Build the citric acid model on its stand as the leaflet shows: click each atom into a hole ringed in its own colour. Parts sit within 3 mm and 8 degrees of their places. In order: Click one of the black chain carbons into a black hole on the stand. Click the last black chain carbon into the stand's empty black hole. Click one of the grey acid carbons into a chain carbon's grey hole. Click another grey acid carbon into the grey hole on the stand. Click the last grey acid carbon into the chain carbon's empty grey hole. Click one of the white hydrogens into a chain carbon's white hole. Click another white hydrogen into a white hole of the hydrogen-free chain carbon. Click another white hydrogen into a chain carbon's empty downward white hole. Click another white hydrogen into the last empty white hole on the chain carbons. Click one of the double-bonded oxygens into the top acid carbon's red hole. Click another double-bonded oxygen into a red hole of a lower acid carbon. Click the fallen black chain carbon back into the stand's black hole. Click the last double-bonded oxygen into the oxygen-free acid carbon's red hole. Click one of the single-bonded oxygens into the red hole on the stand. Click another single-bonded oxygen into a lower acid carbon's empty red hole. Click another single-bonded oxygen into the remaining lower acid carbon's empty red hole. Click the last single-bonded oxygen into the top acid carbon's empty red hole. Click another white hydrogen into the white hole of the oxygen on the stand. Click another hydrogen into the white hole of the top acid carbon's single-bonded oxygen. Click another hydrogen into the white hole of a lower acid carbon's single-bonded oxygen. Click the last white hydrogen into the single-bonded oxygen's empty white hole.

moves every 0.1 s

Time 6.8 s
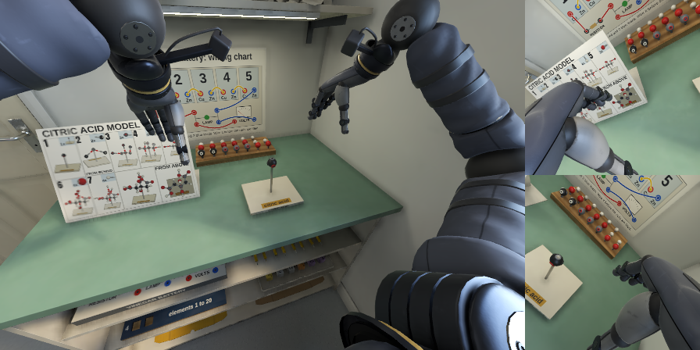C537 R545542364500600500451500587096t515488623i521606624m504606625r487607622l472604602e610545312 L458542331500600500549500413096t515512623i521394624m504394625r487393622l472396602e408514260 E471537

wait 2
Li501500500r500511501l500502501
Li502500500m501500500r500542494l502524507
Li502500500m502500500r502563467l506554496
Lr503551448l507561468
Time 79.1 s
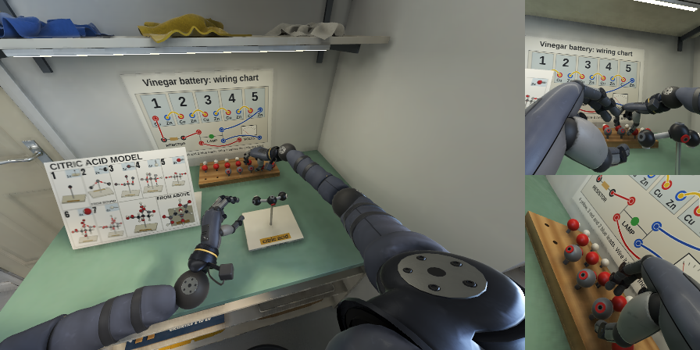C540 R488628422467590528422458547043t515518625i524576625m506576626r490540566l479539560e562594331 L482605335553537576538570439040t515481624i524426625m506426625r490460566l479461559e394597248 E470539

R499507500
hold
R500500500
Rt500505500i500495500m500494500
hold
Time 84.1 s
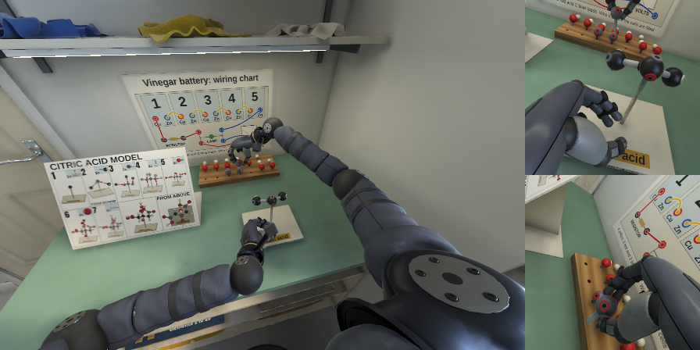C540 R476607402482598512407479531026t515525624i524565625m506566625r490543556l478542551e562582336 L507627332559564549564500423021t515471624i524435625m506435625r490460566l479461560e420606261 E470539

R475480445499488482500 L503513510485490494500e519505506
R478483442502488481500 L502510507489492496500e516503504
R481486440505487481500i500496499m499494498 L502509504493494498500e512502503
R486491438507486480500 L501509502496497499500
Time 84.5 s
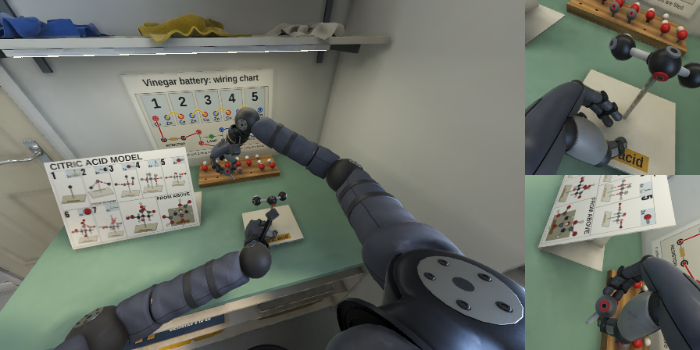C540 R467599374510598516401509510026t515525624i524565625m506566625r490543556l478542551e556575339 L508633336558568545573482434021t515471624i524435625m506435625r490460566l479461560e427608263 E470539

R491496436509485479500 L500511501
R498500439511484479500 L499512500
R505504442512483480500 L499513499
R512508448512482481500 L499513498
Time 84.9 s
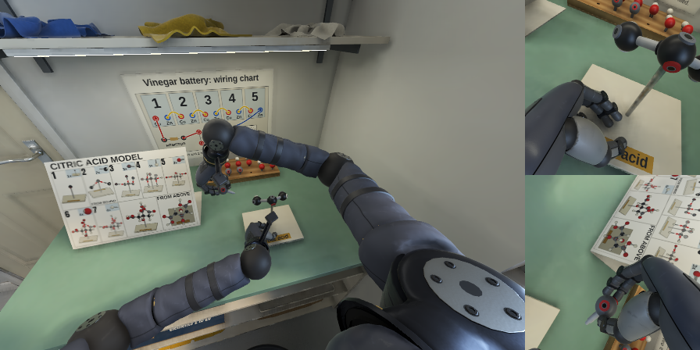C539 R468599349533586538408539491025t515525624i524565625m505565625r490543556l478542551e550571341 L508636336558567545573482434020t515471624i524435625m507436624r490460566l479461560e428609262 E470539

R517510455511481482500 L499516497
R520511466509483483500 Lm499497502
R520510476507485485500e498488502 L499515497497499501500m499497503
R518508487505489487500e501482503 Lm498496504
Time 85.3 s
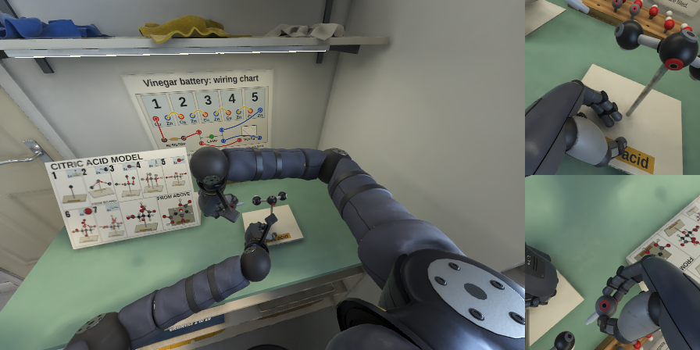C539 R477602336540571559424561478025t515525624i524565625m505565625r490543556l478542551e547568341 L508637337558567547573483434020t515471624i524435625m508437623r490460566l479461560e427610261 E470539

R515507495504492490500e503489502
R513506502502495494500e505497500 Lm497495504
R511505507501498497500 Lm496494504
R507503507 Lm496494505
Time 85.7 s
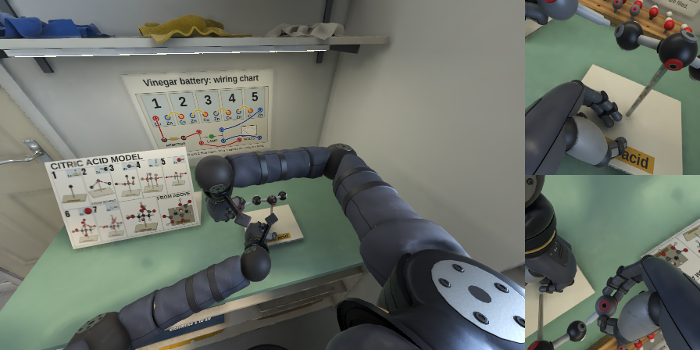C539 R482604337542565564431568476025t515525624i524565625m505565625r490543556l478542551e550565342 L508636337558567547573484434020t515471624i524435625m507437623r490460566l479461560e427610261 E470539

R502502503 Lm497493505
Lm496493505
Lm496492505
Lm496492505
Lm496491505
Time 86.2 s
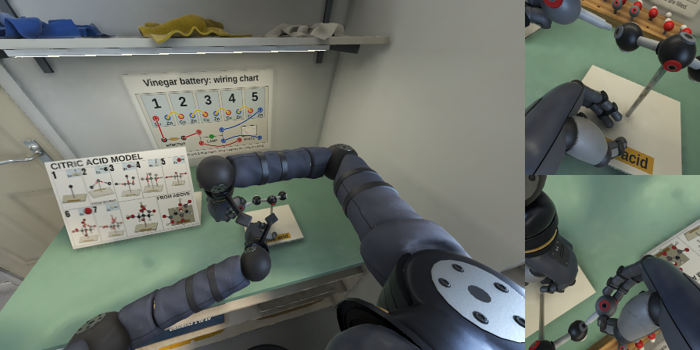C539 R482604337542565563431568476025t515525624i524565625m505565625r490543556l478542551e550565342 L508636337558567547573484434020t515471624i524435625m506437624r490460566l479461560e427610262 E470539

R500501503
Lm496490505
R500501503
Lm496489505
hold
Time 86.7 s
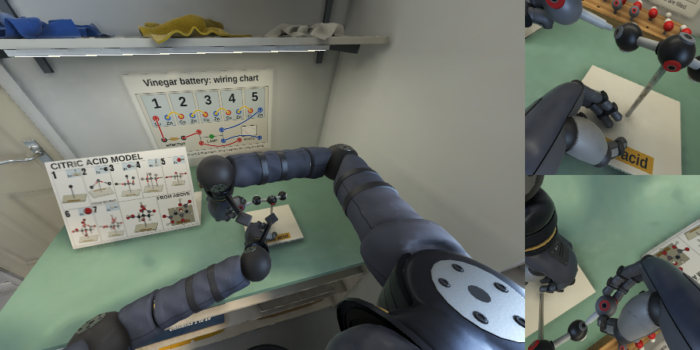C539 R482605338542565563431568476025t515525624i524565625m505565625r490543556l478542551e551565342 L508636337558567547573484434020t515471624i524435625m506437624r490460566l479461560e427610262 E470539

hold
R501501503499500501500 Lm496488505
R503501505499499502500
R504501505 L499517498m496488506
R503502505 Lm496487506
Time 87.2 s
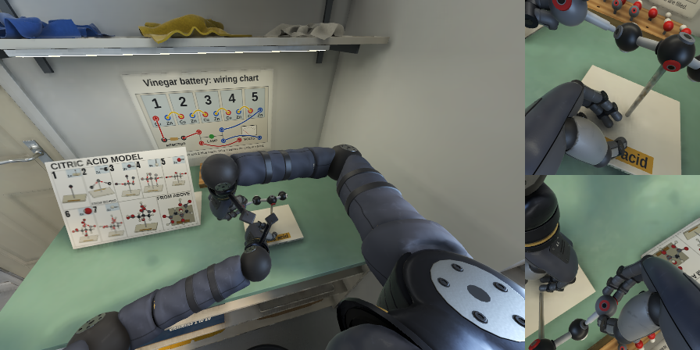C539 R483605339540566563430566475025t515525624i524565625m505565625r490543556l478542551e553566342 L508636337558567547573484434021t515471624i524435625m506436625r490460566l479461560e427610262 E470539

R502502505499500500500
R503502505
R503502505 Lm496486505
R503502504
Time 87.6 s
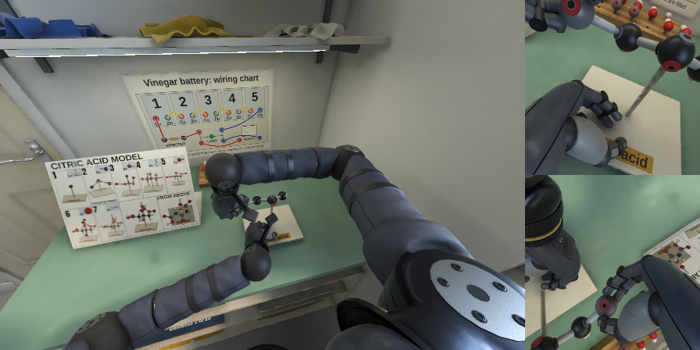C539 R485605340540567563430566474025t515525624i524565625m505565625r490543556l478542551e555566342 L508636337558567547573484434021t515471624i524435625m506436625r490460566l479461560e427610262 E470539

R502502504
Lm496485505
hold
hold
R501502503t501516496i498492498m500491496r500499501l501499501 Lm497485505
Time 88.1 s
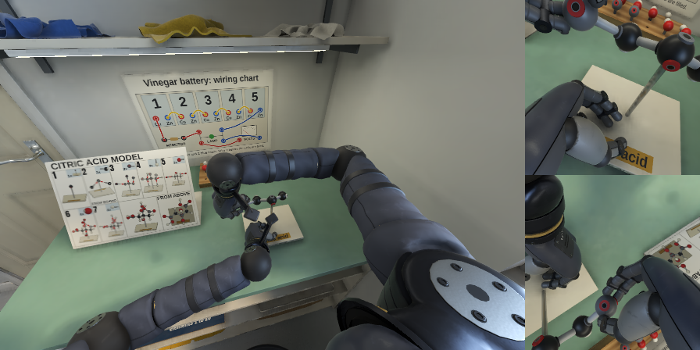C539 R485606341540567563430566474025t515526624i524565625m505565625r490543556l478542551e556566342 L508636337558567547573484434021t515471624i524435625m506436625r490460566l479461560e427610262 E470539

R502502504t503527492i498487496m500486494
R503503505501500500500t503532489i497485495m500483492 Lm497484505
R504503505i498485495r500501500 Lm497484506
Ri497484495m500482492r500501499l500501499
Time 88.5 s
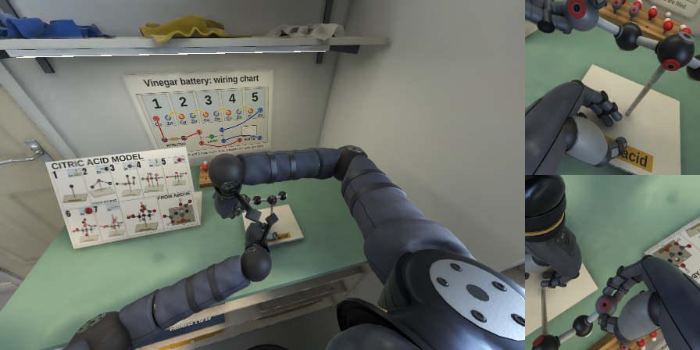C539 R486606341539566564429566475023t515527624i524565625m505566625r490543557l479541552e557566342 L508636337558567547573484433021t515471624i524435625m506435625r490460566l479461560e428610262 E470539

hold
Rm500482491
hold
R504504506 Lm496484505
R505504507
R506505508
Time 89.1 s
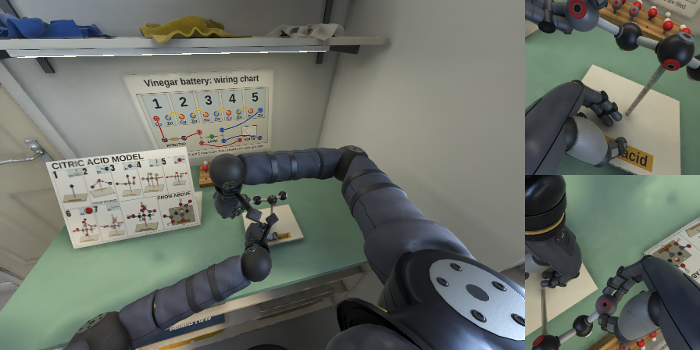C539 R486606341539566564429566474023t514528624i524565625m506566625r490543556l478542551e557566342 L508636337558566547573484433022t515471624i524435625m506434625r490460566l479461560e428610262 E470539

R506505509
Lm496485505
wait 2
R507505509 L498518499
R509505510
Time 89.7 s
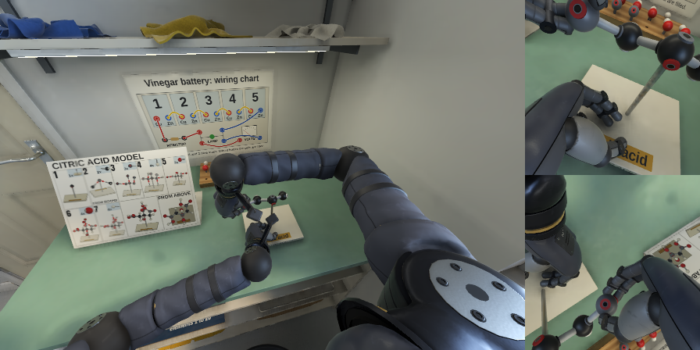C539 R486606342539567564429566474023t514528624i524566626m506566625r490543556l478542551e558566342 L509636337558566547573484433022t515471624i524435625m507434626r490460566l479461560e428610262 E470539

hold
Rt504531488m500483493
Lm495487504
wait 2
R505505508 Lm495488504
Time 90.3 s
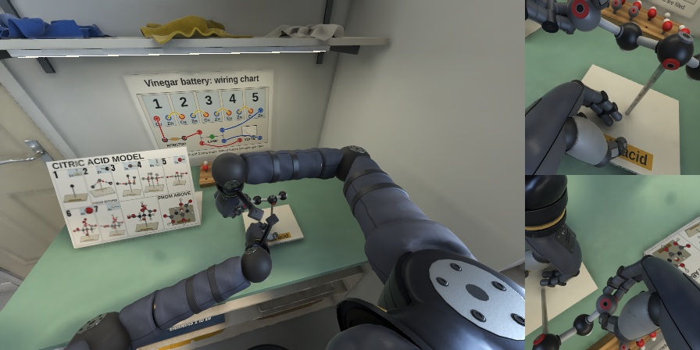C539 R486606342538567564429565474023t514529624i524566626m505567625r490543556l478542551e559566342 L509636337558566547573484433022t515471624i524435625m507433626r490460566l479461560e428610263 E470539

R503504506
R502503504
R500501502 L498518501m495488504
R498500501
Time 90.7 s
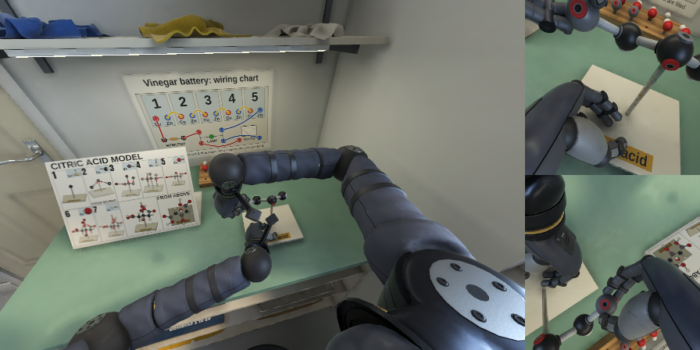C539 R486606341539566563429566475023t514528624i524566626m506567625r490543556l478542551e557566342 L508636336558567547573484433022t515471624i524435625m506435625r490460566l479461560e428610262 E470539

R497500499
R496499499 L498518499m496487505
hold
hold
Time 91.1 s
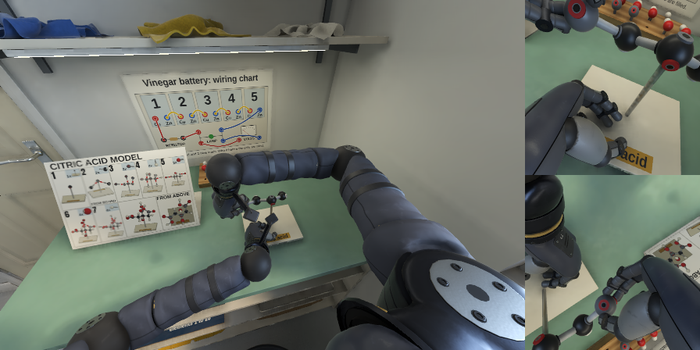C539 R485605341540566563430567475022t514528624i524565626m506566625r490543556l478542551e555566342 L508636337558567547573484434021t515471624i524435625m506435624r490460566l479461560e427610262 E470539

hold
R498501501t503524491i498489496m500488495 Lm497486506
Rt501509498i499496499m500496499
R499501501t500499500i500501500m500501500 Lm497485506
Rt500498500i500502500m500503500
Rt500497500i500503500m500504500
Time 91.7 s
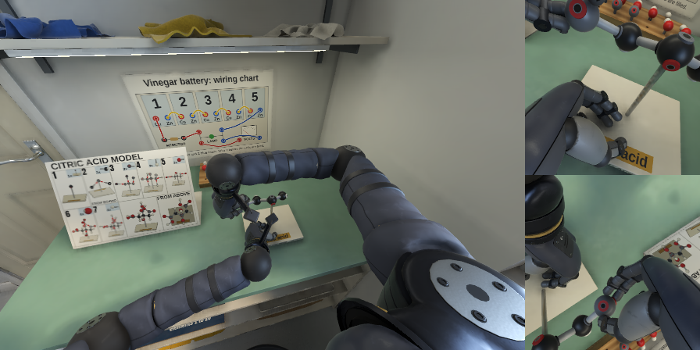C539 R485605341540566564430567475026t514525624i524566626m506567625r490543556l478542551e555566342 L508636337558567547573484434021t515472624i524435625m506435625r490460566l479461560e427610262 E470539

Rt500497500i500504500m500505500
Rt501493500i500508500m500506500r500498503l500498504
R500501502t501495500i500506500r500497504l500499503 Lm497484506
Rr500498506l501498506
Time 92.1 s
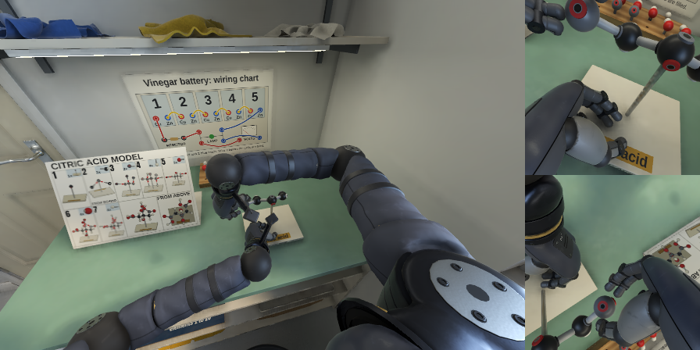C539 R485605340540566564430566475040t515519624i524574626m506574625r490541559l478541554e555566342 L508636337558567547573484434021t515472624i524435625m506435625r490460566l479461560e427610262 E470539

Rl500500503
Rl500500503 L499513499497500500500
Rr500500502l500500502 L499505500499500500500m497484506e498498501
Rr500500502 L496497501500500500500
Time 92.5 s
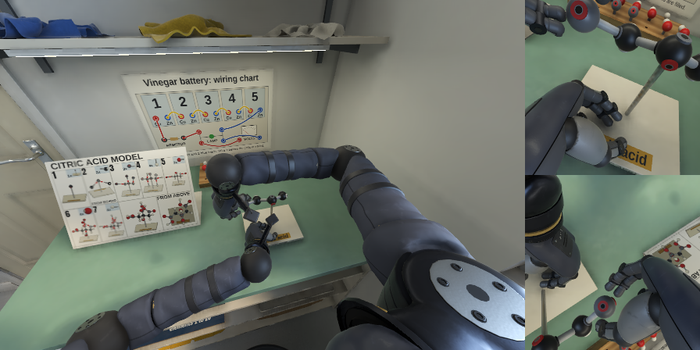C539 R485605340540566564430566475040t515519624i524574626m506574625r490540563l478540558e555566341 L508635336558567547573484433023t515472624i524435625m505432627r490460566l479461560e427610262 E470539

Rr500500502 L490490500500499499500
Rr500500502l501500501 L480487496500499498500t500508500i500492500m498481500
L467487490502500498500t500511500i500489500m501493497e468496486
R498497496l500499501 L455492484502500497500i500491500m503504495e456496476
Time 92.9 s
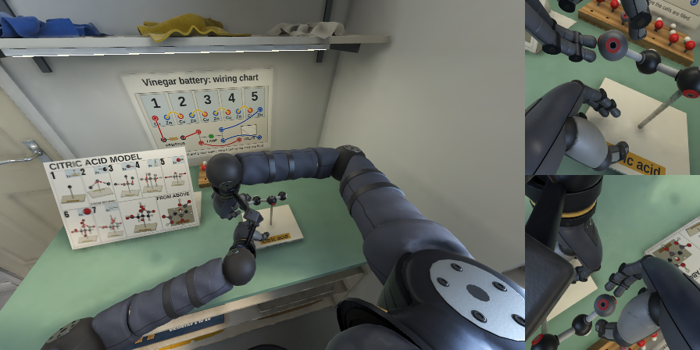C540 R485605340540566563430566475041t515519624i524574626m506574625r490540566l479540559e555566341 L497630333559564549573483434044t515479624i524426625m504415628r490460566l479461560e419608258 E470539

R494492491m501500500l500499501 L447498480502499497500m503509496e451497466
R490488488500500501500 L443503477502498497500m501508498e450496459
R487489488499499502500 L442505476501498497500e452493454
R480491487497496505500 L443506475500498497500e456490451
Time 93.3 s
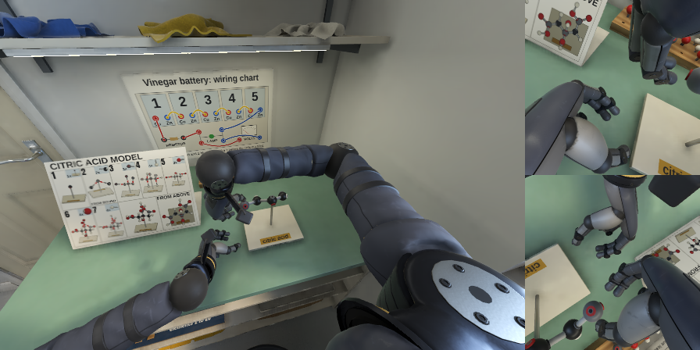C539 R480601335537568563428564473041t515519624i524574626m507574625r490540566l479539560e551564341 L473631323560561551574481435043t515482624i524424625m506424625r490460566l479461560e398606241 E470539

R469492486496494509500 L444505474500497498500e460486449
R459492483496493510500 L445504474500496498500e464482448
R452492480496493509500 L444503474500496498500e468477448
R452491478497494507500 L442503476498496498500e472473449
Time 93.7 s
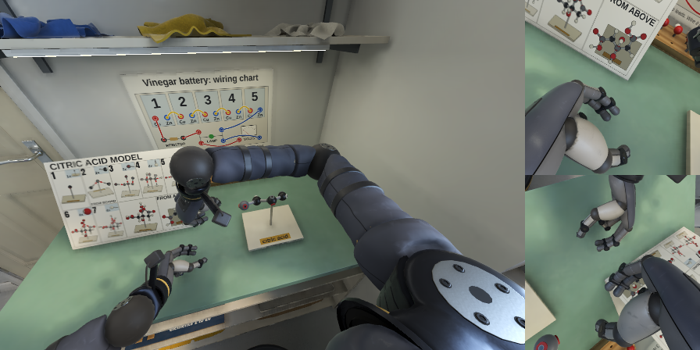C540 R464598329523575562424553463041t515519624i524574626m507574625r490540566l479539560e539565341 L451632313559559554577479439043t515482624i524424625m506424625r490460566l479461560e381599219 E470539

R457491477498496504500 L441501480497496498500e476469453
R464491479499497503500 L442496487495494499500e481467464
R471492482500497502500 L443489499493492500500e485467481
R478494486 L447479511489490500500
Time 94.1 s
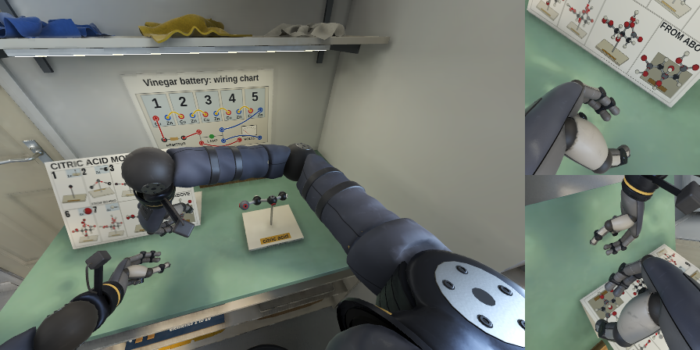C539 R446594319516577562424549458041t515519624i524574626m507574625r490540566l479539560e523563338 L423629308555563555582473450043t515482624i524424625m506424625r490460566l479461560e373585204 E470539

R485496490500499500500 L454469520485488501500
R491497494 L464461524483488503500
L474459523483490504500
R500500500 L482461519484491503500e501476540
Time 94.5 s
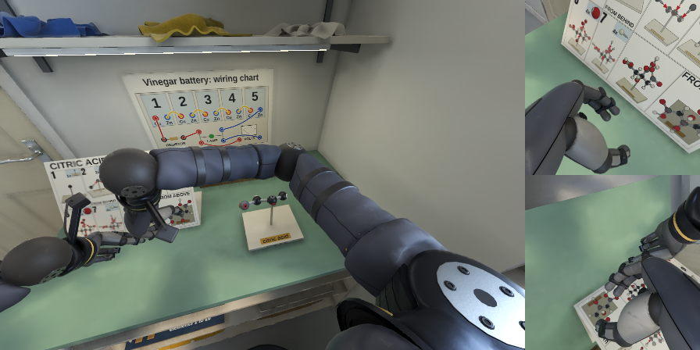C540 R443592316516577562424550458041t515519624i524574626m507574625r490540566l479539560e518561336 L408613317544577546590466472043t515482624i524424625m506424625r490460566l479461560e370573215 E470539

L486466515486493503500e503477536
L489472511488494502500e504482529
L492479508491496501500e504486522
L495486505495498501500
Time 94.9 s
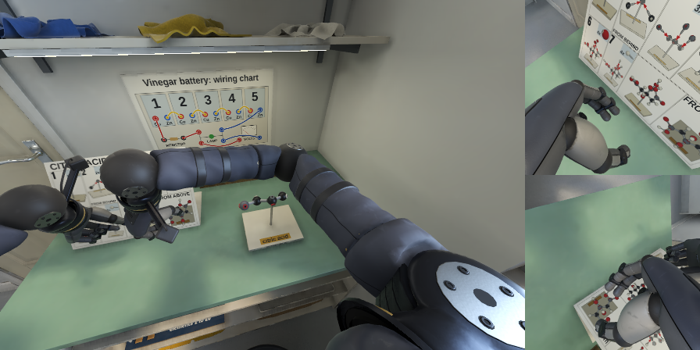C540 R442593316516577562424549458041t515519624i524574626m507574625r490540566l479539560e518561336 L403603321539584537592465484043t515482624i524424625m506424625r490460566l479461560e372565227 E470539

L498494502498499501500
hold
hold
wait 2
R500500499
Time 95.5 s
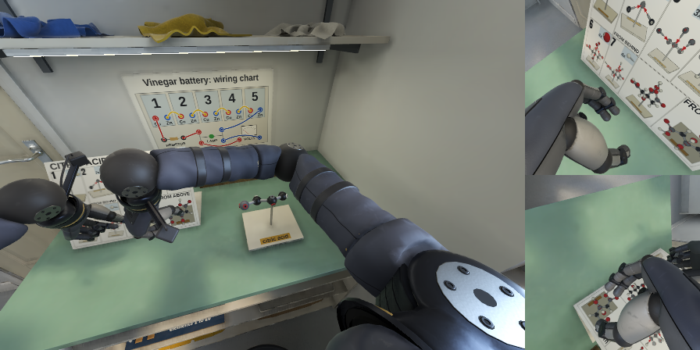C540 R442593316516577562424549458041t515519624i524574626m507574625r490540566l479539560e518561336 L402602322538585536593465485043t515482624i524424625m506424625r490460566l479461560e372564229 E470539

hold
hold
hold
B500500498
B500500493
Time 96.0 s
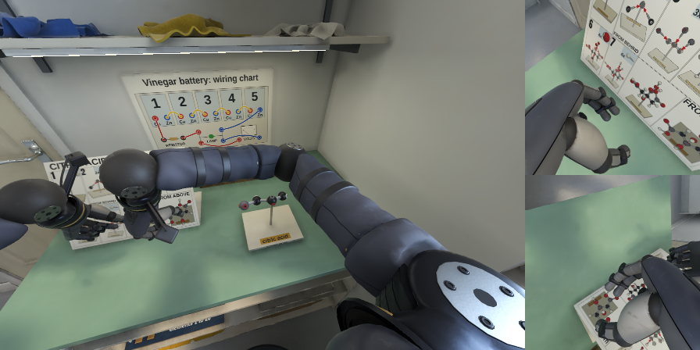C539 R442593316516577562424549458041t515519624i524574626m507574625r490540566l479539560e518561336 L402602322538585536593465485043t515482624i524424625m506424625r490460566l479461560e372564229 E470539

B500500483
R501500500 B500500473
R502500501 L502500501 B500500464
B500500456
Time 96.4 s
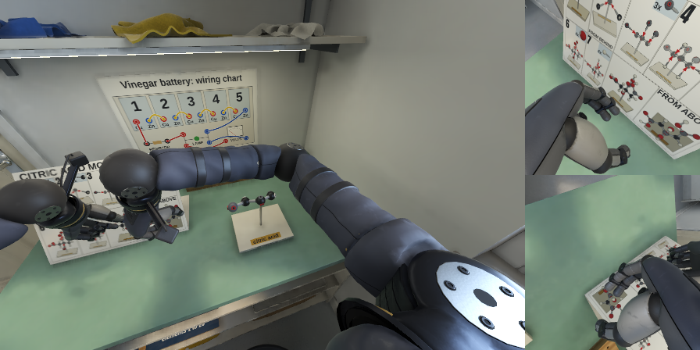C539 R443593316516577562424550458041t515519624i524574626m507574625r490540566l479539560e516561336 L403602322538585536593465485043t515482624i524424625m506424625r490460566l479461560e372564227 E470539

B500500448
R501500500 B500500441
L501499501 B500500435
B500500429
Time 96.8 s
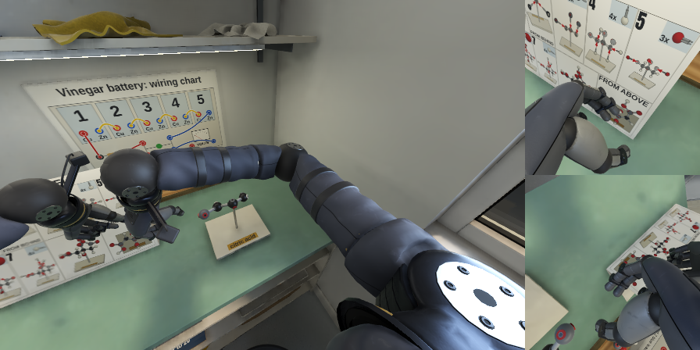C539 R443593316516577562424550458041t515519624i524574626m507574625r490540566l479539560e515561336 L403602322538585536593465485043t515482624i524424625m506424625r490460566l479461560e372564226 E470539

B500500425
R501499500 L501500500 B500500422
R501499500 B500500420
B500500418
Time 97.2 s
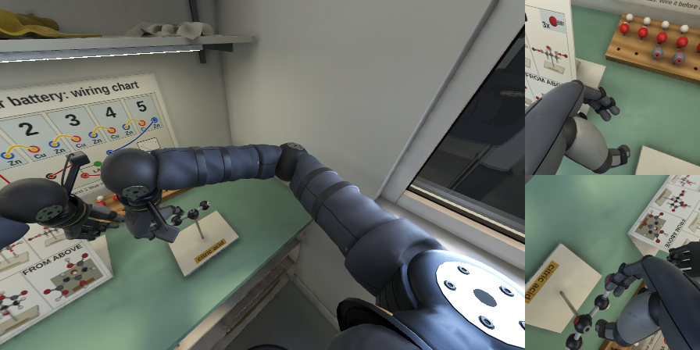C540 R443592316516577562424549458041t515519624i524574626m507574625r490540566l479539560e514561336 L403602322538585536593465485043t515482624i524424625m506424625r490460566l479461560e372564225 E470539

B500500418
B500500420
B500500422
B500500425
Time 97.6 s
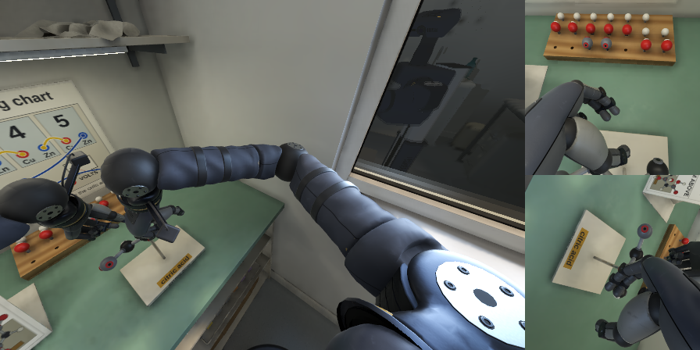C540 R443592316516577562424549458041t515519624i524574626m507574625r490540566l479539560e515561336 L403602322538585536593465485043t515482624i524424625m506424625r490460566l479461560e372564225 E470539

B500500429
B500500435
B500500442
B500500449
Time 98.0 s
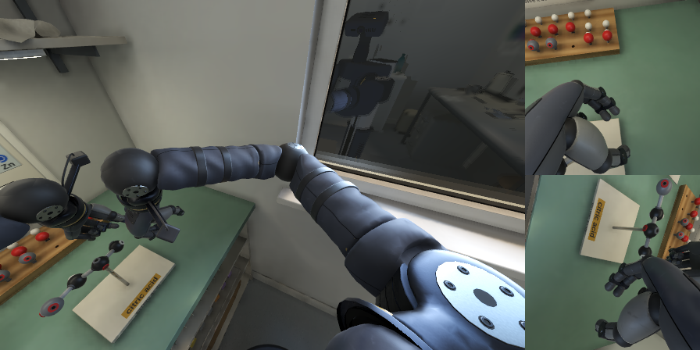C540 R443592316516577562424549458041t515519624i524574626m507574625r490540566l479539560e516561336 L403602322538585536593465485043t515482624i524424625m506424625r490460566l479461560e372564227 E470539

B500500456
R499500499 B500500464
L499500499 B500500474
B500500483
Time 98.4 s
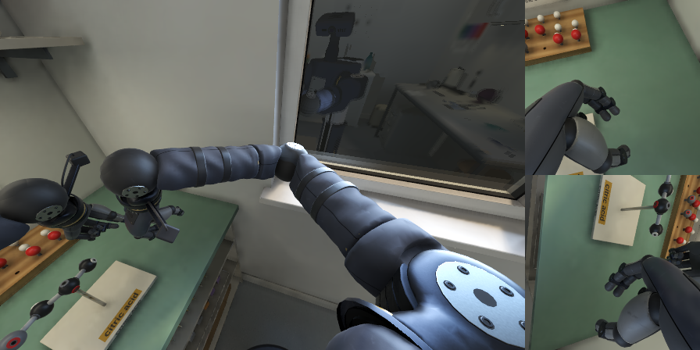C540 R443593316516577562424549458041t515519624i524574626m507574625r490540566l479539560e518561336 L403602322538585536593465485043t515482624i524424625m506424625r490460566l479461560e372564229 E470539

R499500498 L499500498
hold
hold
hold
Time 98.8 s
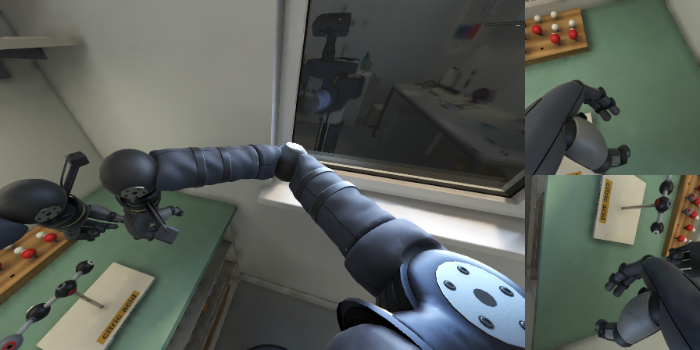C539 R443593316516577562424549458041t515519624i524574626m507574625r490540566l479539560e518561336 L403602322538585536593465485043t515482624i524424625m506424625r490460566l479461560e372564229 E470539

hold
hold
E512499
E536497
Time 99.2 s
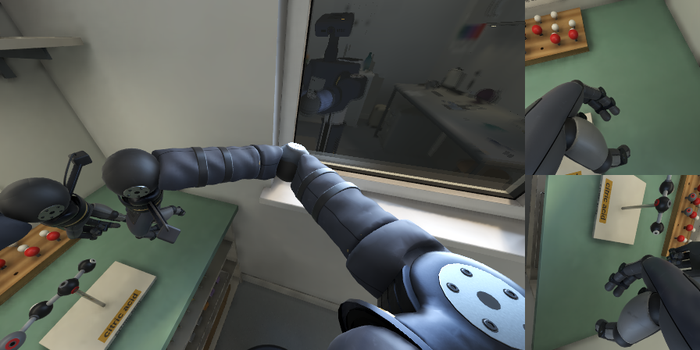C539 R445593317517577561423549459041t515519624i524574626m507574625r490540566l479539560e520561336 L405602324539585535592465483043t515482624i524424625m506424625r490460566l479461560e372564232 E472539

E569494
E602491
E628489
E643488
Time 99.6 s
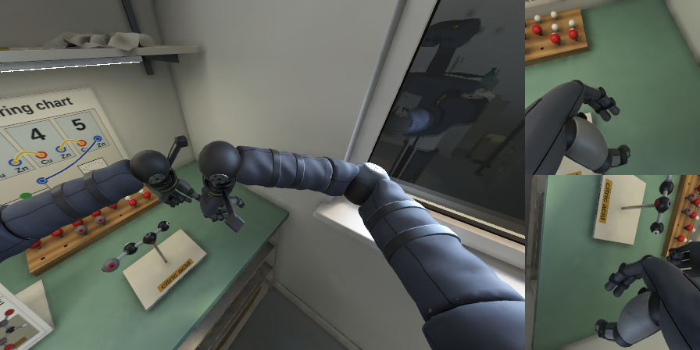C537 R488593332542577548413549496041t515519624i524574626m507574625r490540566l479539560e564562317 L455603355550585516576465445043t515482624i524424625m506424625r490460566l479461560e386565286 E497537

E645488
E635488
E614490
E582493
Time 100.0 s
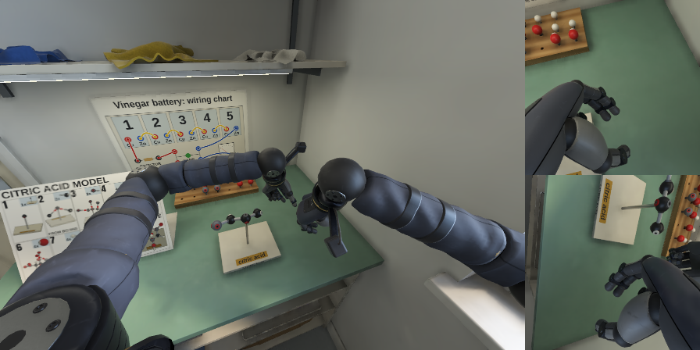C534 R547595323561577519424549543041t515519624i524574626m507574625r490540566l479539560e603563269 L531604360550585486535465413043t515482624i524424625m506424625r490460566l479461560e436566338 E529534

E547496
hold
hold
hold
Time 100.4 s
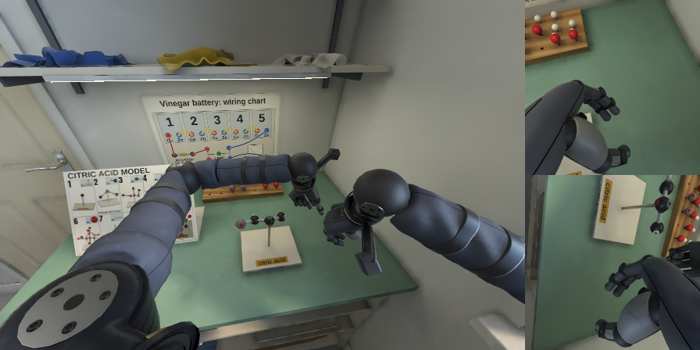C534 R557595317563577511430549551041t515519624i524574626m507574625r490540566l479539560e607564257 L546604355549585481525465410043t515482624i524424625m506424625r490460566l479461560e449567345 E536534

hold
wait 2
L492501508499498502500
L484503518499497504500
L475505528498495506500
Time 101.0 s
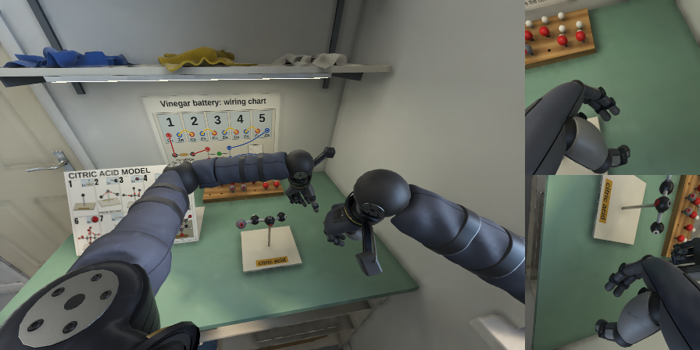C534 R557595317563577512430549551041t515519624i524574626m507574625r490540566l479539560e607564257 L541605361546587481529465411043t515482624i524424625m506424625r490460566l479461560e447566345 E536534

L468506535498494507500
L461507540497493508500
L457507542497492509500e483494497
L456507543497492509500e485494497
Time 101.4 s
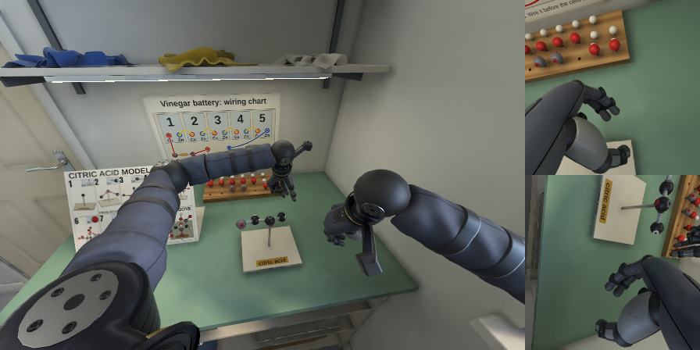C534 R557595317563577512430549551041t515519624i524574626m507574625r490540566l479539560e607564257 L526608376538591482541466416043t515482624i524424625m506424625r490460566l479461560e440565343 E536534

L455507543497492509500e489494498
L454507541497492509500
L452506540498492509500
L452506539498492509500
